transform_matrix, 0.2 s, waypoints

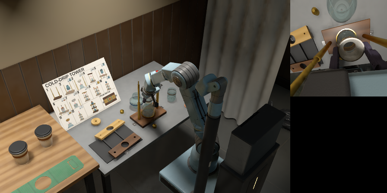R 501 20 137, 33 -1 -94, -1 -100 1, 54. Base. Camera -513 946 1285, 57 -52 -63, -67 -74 0
matrix: 0.945 -0.012 0.328 0.501 -0.009 -1.000 -0.011 0.020 0.328 0.007 -0.945 0.137; gripper: 0.054
base: 0.000 0.000 0.000

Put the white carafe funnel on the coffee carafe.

matrix: 0.944 -0.013 0.329 0.501 -0.010 -1.000 -0.011 0.020 0.329 0.007 -0.944 0.133; gripper: 0.044
